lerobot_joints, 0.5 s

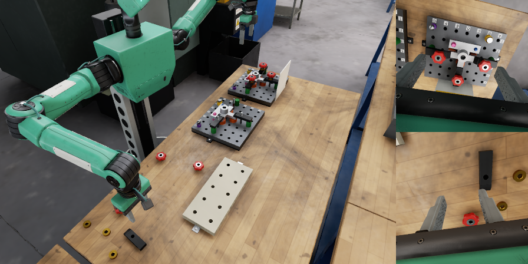R joints 115 61 -121 80 -76 84 10, 627 -506 102, -1 1 -100, 10 -99 -1, 52. L joints 12 114 10 117 122 -98 39, 386 452 286, 0 0 -100, -18 98 0, 110. Torso joints 568. Base. Camera 1070 -684 824, -50 54 -67, 75 66 -4
{"right_j1.pos": 115.0, "right_j2.pos": 60.6, "right_j3.pos": -120.8, "right_j4.pos": 80.5, "right_j5.pos": -76.0, "right_j6.pos": 83.6, "right_j7.pos": 9.9, "right_grip.pos": 47, "left_j1.pos": 12.0, "left_j2.pos": 114.3, "left_j3.pos": 9.6, "left_j4.pos": 117.0, "left_j5.pos": 121.8, "left_j6.pos": -97.5, "left_j7.pos": 39.0, "left_grip.pos": 100, "t1.pos": 567.7, "forward.pos": 0.0, "left.pos": 0.0, "turn_left.pos": 0.0}

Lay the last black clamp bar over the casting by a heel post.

{"right_j1.pos": 107.8, "right_j2.pos": 61.0, "right_j3.pos": -121.0, "right_j4.pos": 73.1, "right_j5.pos": -77.0, "right_j6.pos": 77.8, "right_j7.pos": 7.5, "right_grip.pos": 47, "left_j1.pos": 12.1, "left_j2.pos": 114.2, "left_j3.pos": 9.6, "left_j4.pos": 117.0, "left_j5.pos": 121.8, "left_j6.pos": -97.6, "left_j7.pos": 39.0, "left_grip.pos": 100, "t1.pos": 567.7, "forward.pos": 0.1, "left.pos": -0.2, "turn_left.pos": 0.0}
